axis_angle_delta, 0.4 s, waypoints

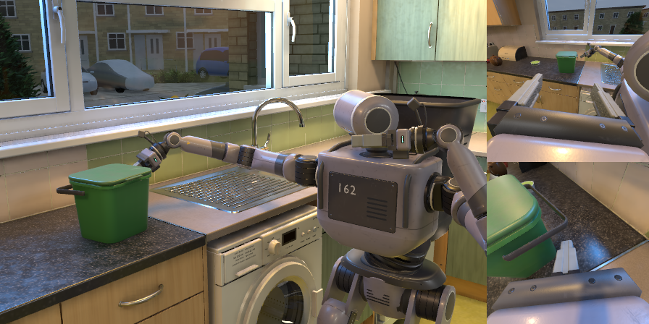R 407 -775 142, 79 -29 -53, -34 -94 0, 0. L 303 83 344, 30 -95 -10, -94 -27 -20, 94. Camera 1486 739 586, -73 -65 -21, -66 75 -1

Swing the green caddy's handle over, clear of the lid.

right position: 5.3 -2.6 -2.3; rotation: -0.74 0.18 0.65 7.1
left position: 0.0 0.0 0.0
